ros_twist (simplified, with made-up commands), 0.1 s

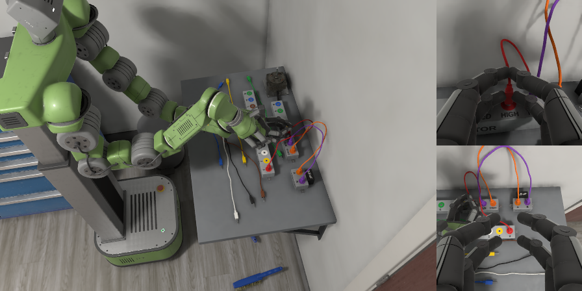R 633 -212 257, 61 0 -79, 0 -100 0, 21, tips 18 -19 147, 18 19 147, -18 19 147, -18 -19 147. L 768 -70 71, 98 -14 -16, -14 -99 3, 0, tips 18 4 147, 18 -5 147, -18 -11 145, -18 11 145. Base. Camera 440 -899 1246, 3 56 -82, 99 -14 -6

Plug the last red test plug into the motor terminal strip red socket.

right_twist: {linear: {x: -0.004, y: 0.002, z: 0.003}, angular: {x: 0.00, y: 0.00, z: 0.00}}
right_gripper: {position: 0.021}
right_thumb: {thumb_x: 0.000, thumb_y: 0.000, thumb_z: 0.000}
right_index: {index_x: 0.000, index_y: 0.000, index_z: 0.000}
right_middle: {middle_x: 0.000, middle_y: 0.000, middle_z: 0.000}
right_ring: {ring_x: 0.000, ring_y: 0.000, ring_z: 0.000}
left_twist: {linear: {x: -0.008, y: 0.007, z: -0.025}, angular: {x: 0.00, y: 0.00, z: 0.00}}
left_gripper: {position: 0.000}
left_thumb: {thumb_x: 0.000, thumb_y: 0.000, thumb_z: 0.000}
left_index: {index_x: 0.000, index_y: 0.000, index_z: 0.000}
left_middle: {middle_x: 0.000, middle_y: 0.000, middle_z: 0.000}
left_ring: {ring_x: 0.000, ring_y: 0.000, ring_z: 0.000}
cmd_vel: {linear: {x: 0.000, y: 0.000}, angular: {z: 0.00}}
